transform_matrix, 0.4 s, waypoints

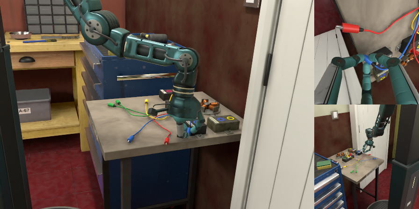R 524 -109 834, 25 43 -87, 44 75 50, 14, tips 0 -15 152, 13 8 153, -13 8 153. Base. Camera 338 -949 1246, 9 93 -36, 100 -9 3
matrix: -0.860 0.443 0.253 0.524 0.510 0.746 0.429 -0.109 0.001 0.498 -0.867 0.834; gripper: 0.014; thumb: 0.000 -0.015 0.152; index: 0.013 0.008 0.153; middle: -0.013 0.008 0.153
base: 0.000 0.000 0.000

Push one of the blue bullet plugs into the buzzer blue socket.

matrix: -0.860 0.461 0.217 0.529 0.510 0.778 0.367 -0.100 0.001 0.427 -0.904 0.834; gripper: 0.000; thumb: 0.000 -0.014 0.153; index: 0.009 0.006 0.151; middle: -0.008 0.005 0.151
